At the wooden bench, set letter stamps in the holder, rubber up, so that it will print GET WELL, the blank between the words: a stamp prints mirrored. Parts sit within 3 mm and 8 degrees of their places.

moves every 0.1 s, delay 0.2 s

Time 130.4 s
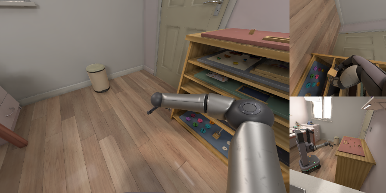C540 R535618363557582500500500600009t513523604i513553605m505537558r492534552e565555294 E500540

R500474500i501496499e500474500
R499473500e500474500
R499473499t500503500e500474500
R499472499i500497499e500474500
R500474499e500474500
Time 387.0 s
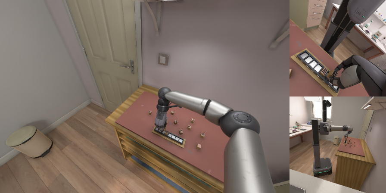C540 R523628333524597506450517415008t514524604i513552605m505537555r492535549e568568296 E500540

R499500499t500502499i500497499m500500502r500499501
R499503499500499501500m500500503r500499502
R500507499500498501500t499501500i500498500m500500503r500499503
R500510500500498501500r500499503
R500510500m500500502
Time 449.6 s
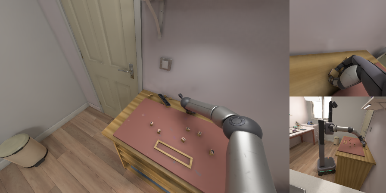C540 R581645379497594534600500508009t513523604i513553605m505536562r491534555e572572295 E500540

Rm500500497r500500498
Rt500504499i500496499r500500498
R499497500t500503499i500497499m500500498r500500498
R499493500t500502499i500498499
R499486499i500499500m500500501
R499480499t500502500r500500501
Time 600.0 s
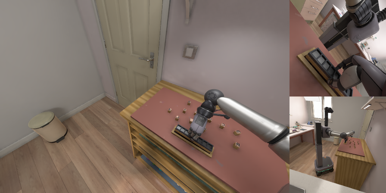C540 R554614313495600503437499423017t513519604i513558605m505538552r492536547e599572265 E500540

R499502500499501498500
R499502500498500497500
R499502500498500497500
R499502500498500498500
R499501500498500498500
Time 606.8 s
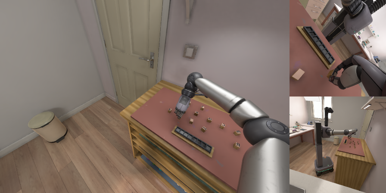C540 R544608337498600508440505420006t513525604i513551605m505537554r492534549e580566288 E500540

R499503457511501503500t502520493i503481492r500501499
R498503470508501502500t502518494i503482493
R498502484t502517495i503483494r500501499
Rt502516494i503484494
R499500499500500501500
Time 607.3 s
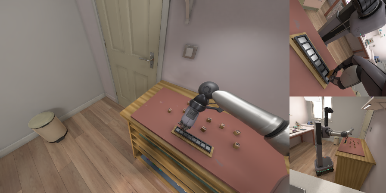C540 R544607321494597525437516424007t513525604i513552605m505538553r492536547e596568269 E500540

Rt502516495i503485494
Rt502517494i503483493
R499500499t502521492i504480491
R499504500i503479491
R499509501t502522492i504479491
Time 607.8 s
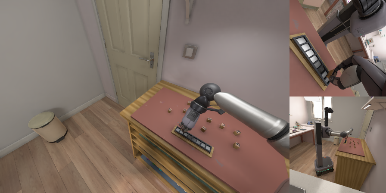C540 R544608320493597525437515424008t513525604i513552605m505538553r492536547e597568267 E500540

R500511501
R499510501i502478490
R499508500
R499506500i503480492
R500504499499500501500
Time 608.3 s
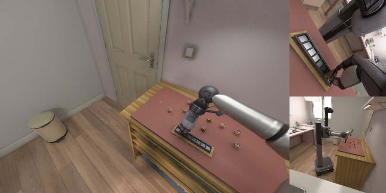C540 R544611320493597525437515424007t512525604i513551605m505538553r492536547e597569267 E500540

R500502498497500502500t503520493i501481492
R502502499494500506500t508523491i495478489
R504503501493500510500t512526488i495473484
R503503502494500512500t513524490i500476488
R501503502497500510500t511522492i502481492
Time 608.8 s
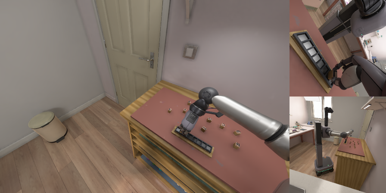C540 R545613320489597521437510423006t507526603i516551605m505538553r492536547e598570267 E500540

Rt509518494i502485494
R500501500t503515495i500488495
Rt501513496i497489496
Rt501511497i499490497
Rt503514496i502487496
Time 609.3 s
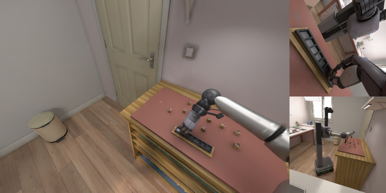C540 R545614320479596517436500423008t516525604i514552605m505538553r492536547e598572267 E500540

Rt504517495i503485495
hold
hold
R498500500t503515495i501486495
hold
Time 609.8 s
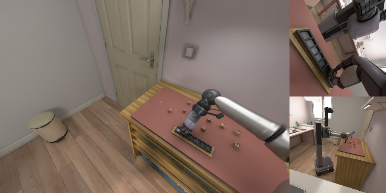C540 R545614320479596517436500423008t515525604i514552605m505538553r492536547e598572267 E500540

hold
Rt502514495i502487495
hold
Rt502515495
Rt503519493i503484494
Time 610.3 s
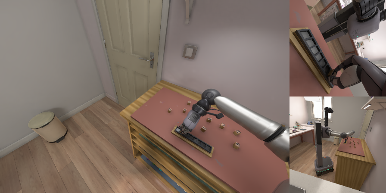C540 R545614320479596517436500423008t515524604i513551605m505538553r492536547e598572267 E500540

R499500499502500500500t503524491i504480492
R498501499504500500500i504479491
R498502499505499499500t503525491
R498503499t503524491
R498504499t503523491i504481492
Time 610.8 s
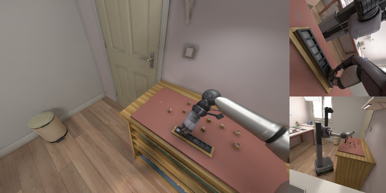C540 R545614320479596520437502423007t515524604i513551605m505538553r492536547e598572266 E500540

R499504500t502521492i503482493
R499504500t502519493i502483493
R500504499i500483493
Ri503484494
Rt503518494
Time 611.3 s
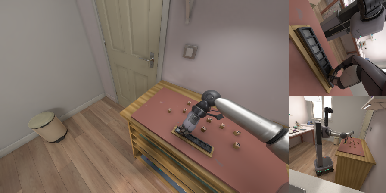C540 R544615320479595522437504422007t514525604i513551605m505538553r492536547e599572266 E500540

hold
hold
R498503500498500498500t502518494
R497503501496500496500
R496503502494500494500
R496503502493500493500
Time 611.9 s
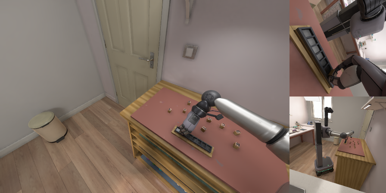C540 R544615320480595522437504422008t514524604i513551605m505538553r492536547e598572266 E500540

R497504501493500493500t503520494i503483494
R498503501495500493500
hold
hold
R500504500499500499500t501518494i501485494
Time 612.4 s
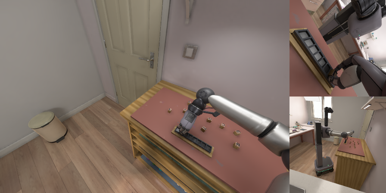C540 R544615321488598514438503422008t514524604i514551605m505538553r492536547e596570271 E500540

Rt501517494i501486495
Rt501515495i501488496
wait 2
Rt502517494i502487495
Rt502518494i502486495
Rt503519493i503485494
Rt502521492i503482493
Rt503522491i504481492
Rt503523491i504480492
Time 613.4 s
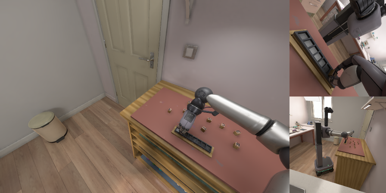C540 R544615321490599512438503422008t514524604i513551605m505538553r492536547e595570272 E500540

Rt502524491
Rt501529487i499475487
Rt503527489i504477490
Rt503526490i504478491
Rt503524491i504480492
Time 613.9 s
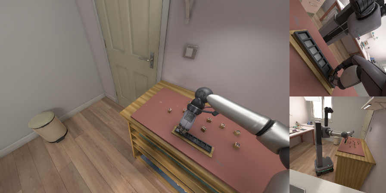C540 R544615321490599512438503422007t513524604i513551605m505538553r492536547e595570272 E500540

Rt503522492i503482493
Rt503519493i503485494
Rt502517494i502487495
Rt502516495i502488496
Ri502487496
Rt502519494i502485495
Rt502520493i502485494
hold
Rt502519494
Rt503521493i503484494
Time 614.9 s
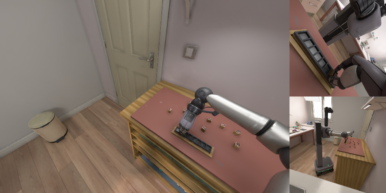C540 R544615321490599512438503422008t513524604i513551605m505538553r492536547e595570272 E500540

Rt502523492i503482493
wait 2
Rt503522492
hold
Rt503521492i503483493
hold
Rt502520493i503484494
hold
Rt502522492i503483494
hold
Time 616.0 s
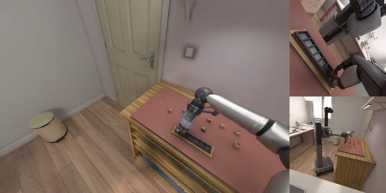C540 R544615321490599512438503422008t513524604i513551605m505538553r492536547e595570272 E500540

hold
Rt503520493i503484494
Rt503519494i503485495
Rt502518494i502486495
hold
